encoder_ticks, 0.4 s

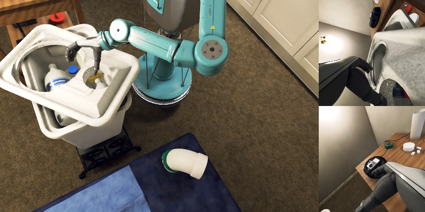R joints -18 65 53 123 77 -71 96, 455 -436 674, 53 67 -52, 56 -74 -38, 96, tips 15 -12 123, 21 106 124, 4 106 125. L joints 67 62 -75 120 29 -44 12, 541 223 493, 51 21 -84, -56 81 -14, 85, tips 15 3 124, 21 -96 126, 4 -97 125. Torso joints 267. Camera 583 757 1135, -30 -36 -88, -87 47 10
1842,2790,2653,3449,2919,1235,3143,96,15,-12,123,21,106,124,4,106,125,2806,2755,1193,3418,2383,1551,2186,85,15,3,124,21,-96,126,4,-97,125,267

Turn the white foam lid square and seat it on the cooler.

1842,2790,2653,3449,2919,1235,3143,96,15,-12,123,21,106,124,4,106,125,2757,2731,1189,3363,2326,1598,2198,48,15,-17,124,21,-77,126,4,-78,125,267
